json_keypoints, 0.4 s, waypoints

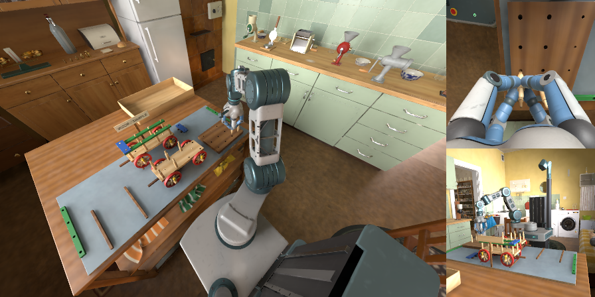R 442 -332 901, 1 0 -100, 79 -61 1, 7, tips 0 -12 156, 13 0 156, 0 14 156, -13 0 156. Base. Camera -3 114 1490, 47 -40 -79, -65 -76 0
{"arm": {"points": [441.7, -331.5, 1021.2, 431.8, -323.7, 901.1, 452.9, -340.1, 901.2], "thumb": [0.0, -12.1, 156.2], "index": [13.0, 0.0, 156.1], "middle": [0.0, 13.7, 156.2], "ring": [-12.9, 0.0, 156.5]}, "base": [0.0, 0.0, 0.000]}

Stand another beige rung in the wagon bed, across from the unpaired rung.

{"arm": {"points": [440.4, -198.3, 1080.7, 432.6, -192.4, 960.7, 448.5, -204.5, 960.8], "thumb": [0.0, 0.3, 149.3], "index": [-6.8, 0.0, 144.5], "middle": [0.0, -5.0, 145.2], "ring": [6.9, 0.0, 144.6]}}
